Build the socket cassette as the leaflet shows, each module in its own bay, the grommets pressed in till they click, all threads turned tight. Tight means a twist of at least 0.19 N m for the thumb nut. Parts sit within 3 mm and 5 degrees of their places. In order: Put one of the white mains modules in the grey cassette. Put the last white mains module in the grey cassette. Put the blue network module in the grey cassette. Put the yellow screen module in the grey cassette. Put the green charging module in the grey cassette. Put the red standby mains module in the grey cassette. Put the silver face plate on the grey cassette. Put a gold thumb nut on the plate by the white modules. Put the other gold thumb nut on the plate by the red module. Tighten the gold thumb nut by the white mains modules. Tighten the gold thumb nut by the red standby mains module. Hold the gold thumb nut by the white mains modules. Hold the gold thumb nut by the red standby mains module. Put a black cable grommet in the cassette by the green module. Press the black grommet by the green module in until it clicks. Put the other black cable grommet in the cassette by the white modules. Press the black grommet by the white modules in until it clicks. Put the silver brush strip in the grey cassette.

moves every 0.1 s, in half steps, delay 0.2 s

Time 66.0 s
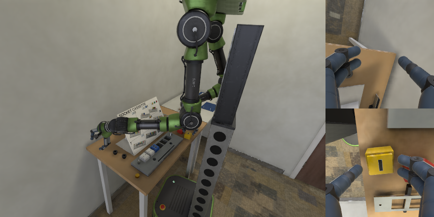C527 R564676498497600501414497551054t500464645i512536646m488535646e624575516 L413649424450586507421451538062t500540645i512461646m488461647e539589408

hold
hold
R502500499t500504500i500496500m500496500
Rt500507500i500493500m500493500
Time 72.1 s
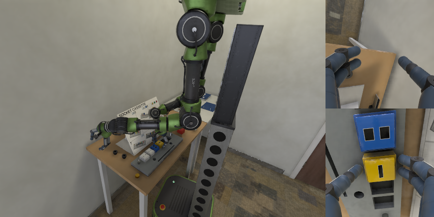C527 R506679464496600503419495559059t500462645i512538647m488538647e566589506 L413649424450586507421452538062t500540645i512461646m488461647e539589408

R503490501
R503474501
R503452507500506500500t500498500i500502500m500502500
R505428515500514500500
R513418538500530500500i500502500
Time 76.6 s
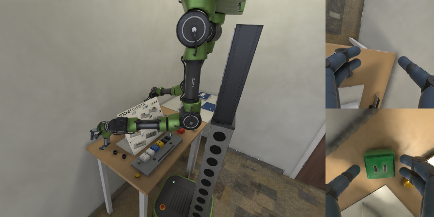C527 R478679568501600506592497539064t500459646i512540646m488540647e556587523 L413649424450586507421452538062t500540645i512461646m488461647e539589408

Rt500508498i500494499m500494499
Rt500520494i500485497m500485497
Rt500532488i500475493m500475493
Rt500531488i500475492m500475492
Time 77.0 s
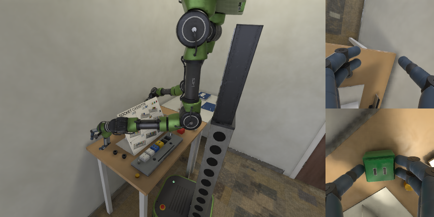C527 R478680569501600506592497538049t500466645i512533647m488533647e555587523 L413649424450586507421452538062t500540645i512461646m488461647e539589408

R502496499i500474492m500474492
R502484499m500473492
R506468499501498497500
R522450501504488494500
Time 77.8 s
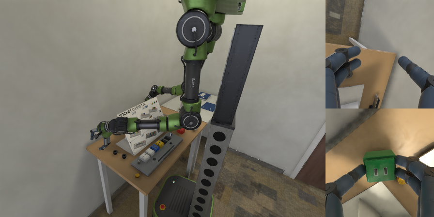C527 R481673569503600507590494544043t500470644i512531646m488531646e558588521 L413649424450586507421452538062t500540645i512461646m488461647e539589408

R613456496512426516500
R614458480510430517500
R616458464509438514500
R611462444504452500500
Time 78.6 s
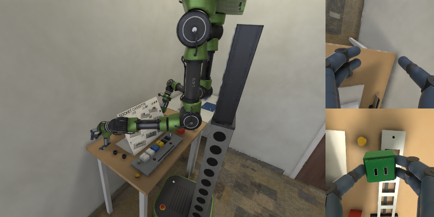C527 R515658562488598515542491590043t500470644i512531646m488531646e580589500 L413649424450586507421451538062t500540645i512461646m488461647e539589408

R556496379485490463500
R537506375481488469500
R520512372478486477500
R499518370476480487500
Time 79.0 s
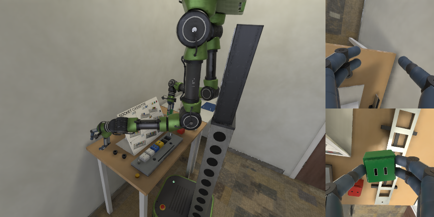C527 R528655543506599511531488594043t500470644i512531646m488531646e589587492 L413649424450586507421451538062t500540645i512461646m488461647e538589408

R485522368474472497500
R473522371472460506500
R466518375474450514500
R465512382475438523500
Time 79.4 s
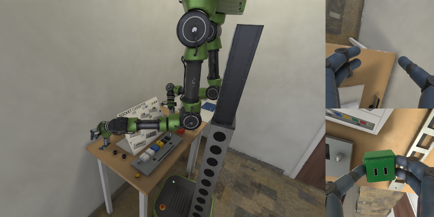C527 R529658519516599499517499599043t500470644i512531646m488531646e598586497 L413649424450586507421452538062t500540645i512461646m488461647e539589408

R466506390479430525500
R471504399486424526500
R474504406493422528500
R474508411499422527500
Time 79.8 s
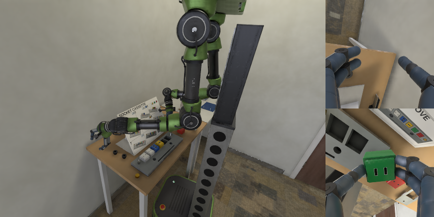C527 R524660501508599491486510598043t500470644i512531646m488531646e598586503 L413649424450586507421452538062t500540645i512461646m488461647e539589408

R473516413505422524500
R473528418511428519500
R472540425516438515500
R478548444513456509500
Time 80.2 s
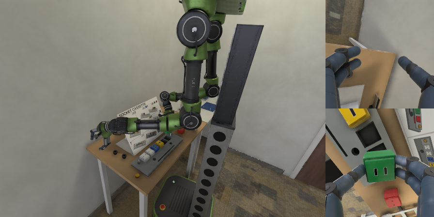C527 R519662486498600492442505581043t500470644i512531646m488531646e594587510 L413649424450586507421452538062t500540645i512461646m488461647e539589408

R485548463509472505500
R495540480
R498528492
hold
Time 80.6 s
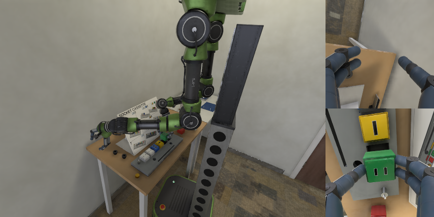C527 R514669475493600499420495560043t500470644i512531646m488531646e584589512 L413649424450587507421452538062t500540645i512461646m488461647e539589408

R503506501
hold
hold
R502498499501500502500
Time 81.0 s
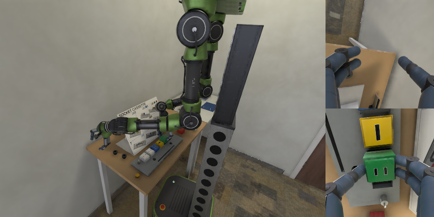C527 R514673474492600499419495559043t500470644i512531646m488531646e581589512 L413649424450586507421452538062t500540645i512461646m488461647e539589408

hold
hold
hold
R500502500
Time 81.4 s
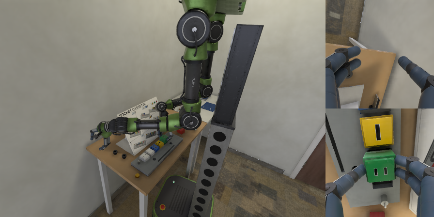C527 R514673474492600499419494559043t500470644i512531646m488531646e582589512 L413649424450586507421452538062t500540645i512461646m488461647e539589408

R498504501499500498500
hold
R498502501t500529490i500473492
R500504500
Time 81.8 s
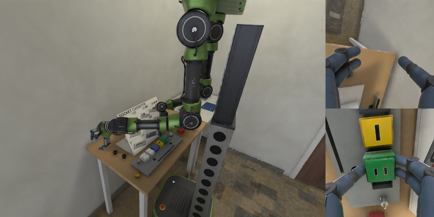C527 R514674474492600499419494559043t500470644i512531646m488531646e581589512 L413649424450586507421452538062t500540645i512461646m488461647e539589408

R502506499
R503510501
R503510501
R503512501
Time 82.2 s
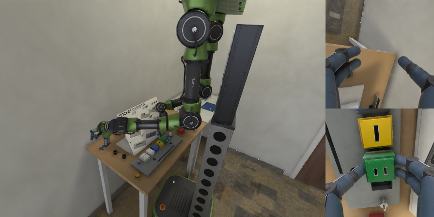C527 R513675474493600499419495559043t500470644i512531646m488531646e581589512 L413649424450586507421452538062t500540645i512461646m488461647e539589408

R502510499
R502510499
R502510499
R502512499
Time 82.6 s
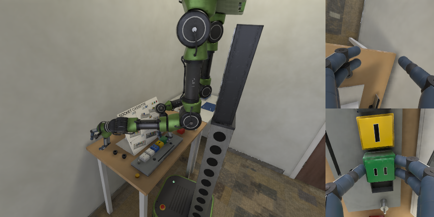C527 R514677475493600499419495559043t500470644i512531646m488531646e580590511 L413649424450586507421452538062t500540645i512461646m488461647e539589408

R502510499
hold
R503502501
hold
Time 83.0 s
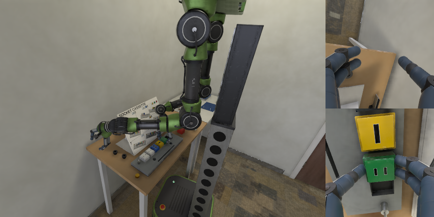C527 R514679474493600499419495559043t500470644i512531646m488531646e579590511 L413649424450586507421452538062t500540645i512461646m488461647e539589408

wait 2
Rt500522493i500480494m500480494
Rt500508499i500493499m500493499
R502502499t500499500i500501500m500501500
Rt500498500i500502500m500502500
Rt500497500i500503500m500503500
Rt500496500i500504500m500504500
Rt500493500i500506500m500506500
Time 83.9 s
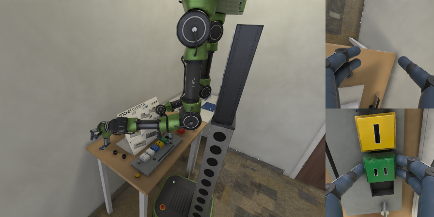C527 R514679474493600499419495559048t500468645i512533646m488533647e579590511 L413649424450586507421452538062t500540645i512461646m488461647e539589408

Rt500494501i500505500
hold
hold
R503496501t500499500
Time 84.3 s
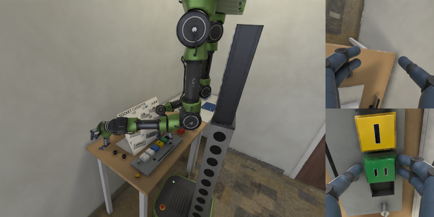C527 R514679474493600499419495559060t500461645i512538646m488538647e579590511 L413649424450586507421452538062t500540645i512461646m488461647e539589408

R503482501
R503466501
R503440501498502501500
R503424501495508503500t500498500i500502500m500502500
R508430503486522504500
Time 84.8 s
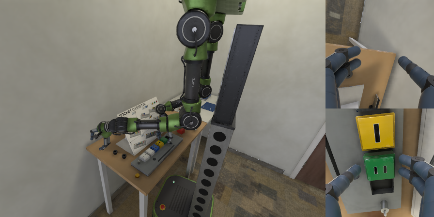C527 R514676474493600499419495559062t500460645i512539646m488539647e581589512 L413649424450586507421452538062t500540645i512461646m488461647e539589408

R511450504477536507500
R513476505469552510500
R513492505464564512500
R511500504464572512500
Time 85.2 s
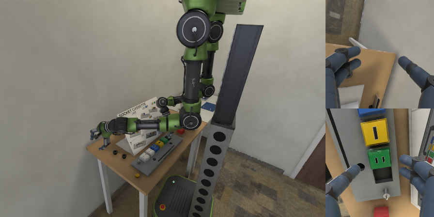C527 R514665475490599493426497567065t500458645i512540646m488540646e587589513 L413649424450586507421452538062t500540645i512461646m488461647e539589408

R511500506465576514500
R511498508468578513500
R514496511472580511500
R517496518475584507500
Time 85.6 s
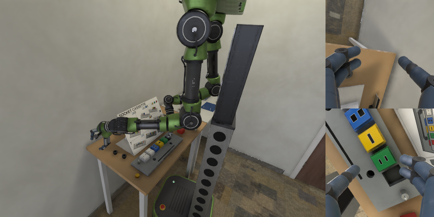C527 R515664475478595479457510590065t500458645i512541646m488541646e601585512 L413649424450586507421452538062t500540645i512461646m488461647e539589408

R525498526476590505500
R531502534478594499500
R538504544479596497500
R545510559483596492500
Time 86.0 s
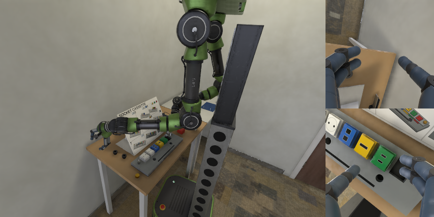C527 R517664478463590479503524597065t500458645i512541646m488541646e616579512 L413649424450586507421451538062t500540645i512461646m488461647e539589408

R547514568487592491500
R538516564493574490500
R530516555498556490500
R517510541499542494500
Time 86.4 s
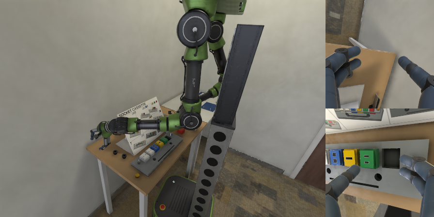C527 R524665486458590491555533577065t500458645i512541646m488541646e626572523 L413649424450586507421451538062t500540645i512461646m488461647e539589408

R512506534498536496500
R509504533499534498500
R509504542498544496500
R511506552497556495500
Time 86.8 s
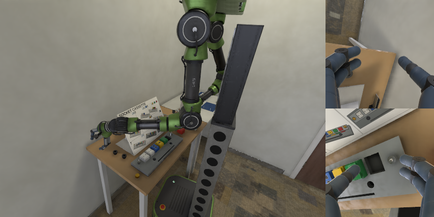C527 R529667495461592501578532554065t500458645i512541646m488541646e624569538 L413649424450586507421451538062t500540645i512461646m488461647e539589408

R514508559498566492500
R519508560499570489500
R523506553503570488500
R526504547504572485500
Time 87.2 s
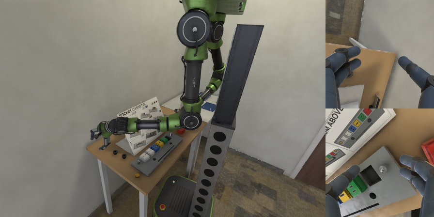C527 R530668503466593509590530531065t500458645i512541646m488541646e619569546 L413649424450586507421451538062t500540645i512461646m488461647e539589408

R536502539504574480500
R545500530502578477500
R555496519503578472500
R561494509501576469500
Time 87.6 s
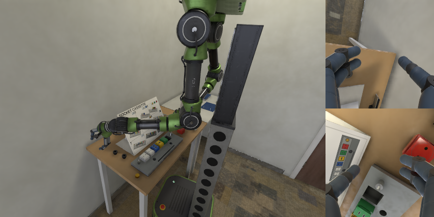C527 R535669512480596521597522491065t500458645i512541646m488541646e611571551 L413649424450586507421452538062t500540645i512461646m488461647e539589408

R564496499500570467500
R559502490499560470500
R543508489500544476500
R529514491499528483500
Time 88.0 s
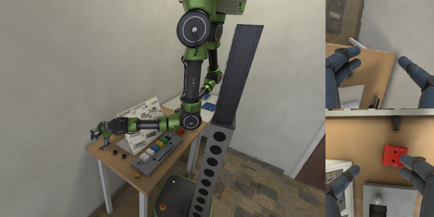C527 R546668515507597524586507449065t500458645i512541646m488541646e609574546 L413649424450586507421451538062t500540645i512461646m488461647e539589408

hold
hold
hold
R501500497
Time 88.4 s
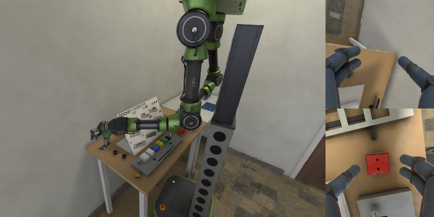C527 R552670513523595521574497432065t500458645i512541646m488541646e609577542 L413649424450586507421452538062t500540645i512461646m488461647e539589408

hold
hold
R499508503
R496520506
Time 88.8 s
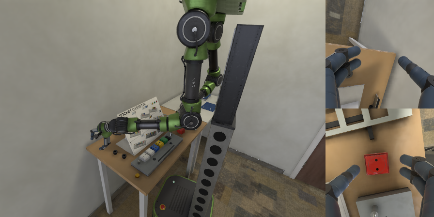C527 R552670513523595520573497432065t500458645i512541646m488541646e608577541 L413649424450586507421451538062t500540645i512461646m488461647e539589408

R494536507
R495546504503500501500
R496542502
R498534501
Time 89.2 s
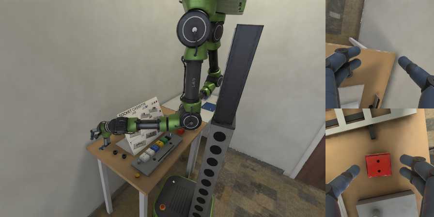C527 R551675514523595521573497432065t500458645i512541646m488541646e608578538 L413649424450586507421451538062t500540645i512461646m488461647e539589408

R500520500
hold
R502502499
Rt500504500i500496500m500496500
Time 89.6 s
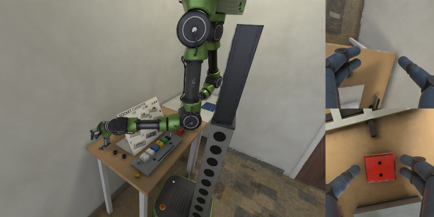C527 R551680514523595522573498432065t500458645i512541646m488541646e606579537 L413649424450586507421452538062t500540645i512461646m488461647e539589408

Rt500512500i500488500m500488500
Rt500512500i500488500m500488500
Rt500501500i500499500m500499500
Rt500508498i500494499m500494499
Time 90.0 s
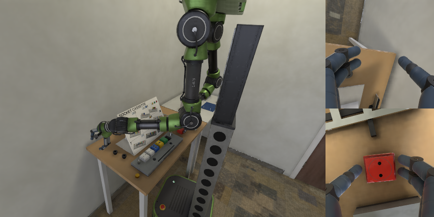C527 R551680514523595521573498432053t500465645i512535647m488535647e606579537 L413649424450586507421451538062t500540645i512461646m488461647e539589408

Rt500520494i500486496m500486496
Rt500532488i500475493m500475493
Rt500530489i500475493m500475493
R502496499t500530489i500474493m500474493
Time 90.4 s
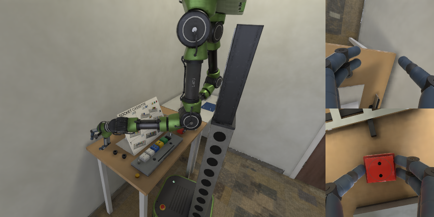C527 R551680515523595521573498432044t500470644i512531646m488531646e606579537 L413649424450586507421451538062t500540645i512461646m488461647e539589408

R502484499t500529489m500474492
R499466498
R498438496
R491416491500498500500
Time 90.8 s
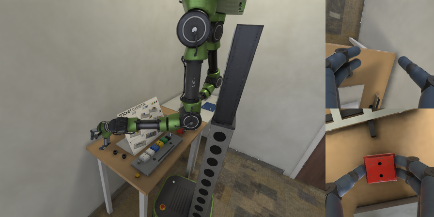C527 R551679515523595521573498432043t500470644i512531646m488531646e606579537 L413649424450586507421451538062t500540645i512461646m488461647e539589408

R477414475
R456430457499496498500
R434456434499494498500
R415478418499492498500
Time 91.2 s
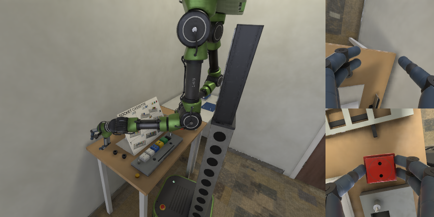C527 R549666512523595521574498433043t500470644i512531646m488531646e609577540 L413649424450586507421451538062t500540645i512461646m488461647e539589408

R406492407499490498500
R402500404498490496500
R410504412
R423512425497494499500
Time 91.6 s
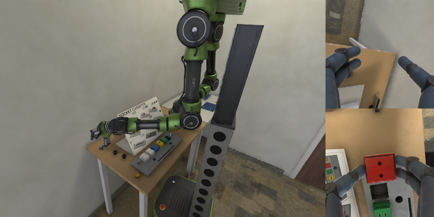C527 R535662499523595522577496436043t500470644i512531646m488531646e599583532 L413649424450586507421452538062t500540645i512461646m488461647e539589408

R447522448498494501500
R467534467498496501500
R486544484
R495546494
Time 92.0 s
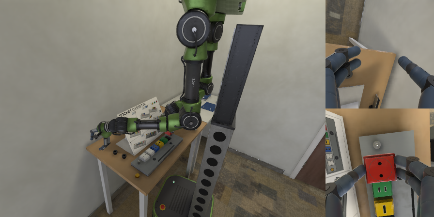C527 R522665487523595522579495439043t500470644i512531646m488531646e586588520 L413649424450587507421452538062t500540645i512461646m488461647e539589408

R502538499
R502526499
R503514501
hold
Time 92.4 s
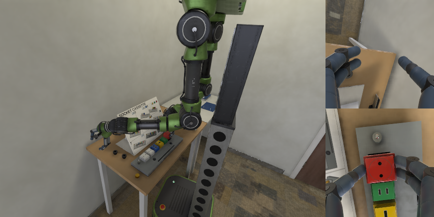C527 R521672485523595522580495440043t500470644i512531646m488531646e582589517 L413649424450586507421452538062t500540645i512461646m488461647e539589408

hold
hold
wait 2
R502500499
R504502500
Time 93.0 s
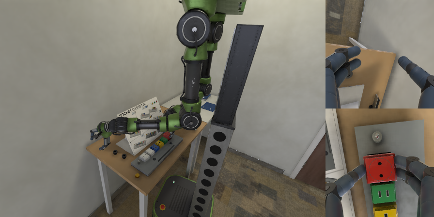C527 R521673486523595522580495440043t500470644i512531646m488531646e582589517 L413649424450586507421452538062t500540645i512461646m488461647e539589408

R504506500
R504508500
R503510501
R503510501
R503512501
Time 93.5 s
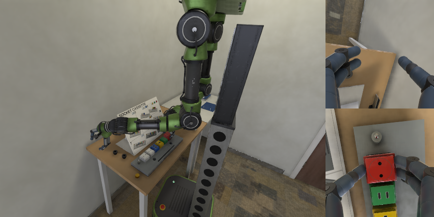C527 R521675486523595522580495440043t500470644i512531646m488531646e582589517 L413649424450586507421452538062t500540645i512461646m488461647e539589408

R502512499
R502512499
R502512499
R503512501
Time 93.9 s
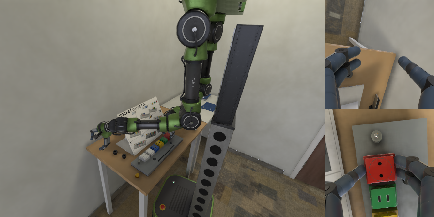C527 R521676486523595522580495440043t500470644i512531646m488531646e581589516 L413649424450586507421452538062t500540645i512461646m488461647e539589408

R502510499
R500508500
hold
hold
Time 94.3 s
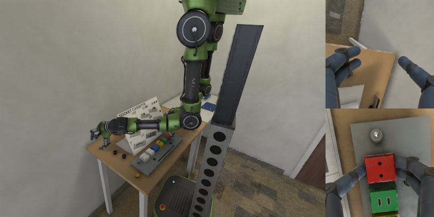C527 R521678486523595522580495440043t500470644i512531646m488531646e581589516 L413649424450586507421452538062t500540645i512461646m488461647e539589408

Rt500528490i500474492m500474492
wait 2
Rt500515496i500486497m500486497
Rt500501500i500499500m500499500
Rt500499500i500501500m500501500
Rt500497500i500502500m500503500
Rt500497500i500503500m500503500
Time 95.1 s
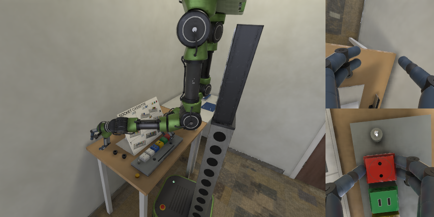C527 R521679486523595522580495440045t500470644i512532646m488532646e580589516 L413649424450586507421451538062t500540645i512461646m488461647e539589408

Rt500493500i500506500m500506500
Rt500493501m500505500
hold
hold
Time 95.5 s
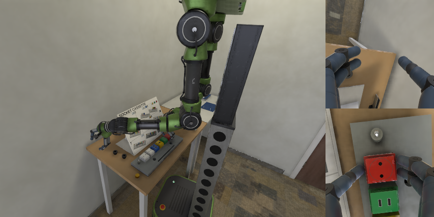C527 R521679486523595522580495440055t500464644i512536646m488537646e580589516 L413649424450586507421452538062t500540645i512461646m488461647e539589408

hold
R502492499
R502478499
R504456503
R506432508501504502500
